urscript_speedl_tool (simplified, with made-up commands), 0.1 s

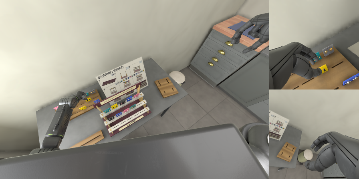R 352 204 293, 0 100 0, -15 0 99, 36, tips 13 15 104, 20 63 105, 5 63 105, -9 34 56, -18 32 50. L -390 709 349, 26 95 16, 52 0 -86, 19, tips 12 -23 105, 20 -55 105, 5 -55 106, -8 -34 56, -18 -33 50. Base. Camera 1575, 0 86 51, 100 0 0

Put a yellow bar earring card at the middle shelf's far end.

right: speedl(in_tool([0.000, 0.000, 0.000, 0.00, 0.00, 0.00]), a=5)
right: rq_move(141)
right: set_thumb([0.000, 0.000, 0.000])
right: set_index([0.000, 0.000, 0.000])
right: set_middle([0.000, 0.000, 0.000])
right: set_ring([0.000, 0.000, 0.000])
right: set_little([0.000, 0.000, 0.000])
left: speedl(in_tool([-0.007, -0.003, 0.001, 0.00, 0.00, 0.00]), a=5)
left: rq_move(194)
left: set_thumb([0.000, 0.000, 0.000])
left: set_index([0.000, 0.000, 0.000])
left: set_middle([0.000, 0.000, 0.000])
left: set_ring([0.000, 0.000, 0.000])
left: set_little([0.000, 0.000, 0.000])
set_base([0.000, 0.000, 0.00])
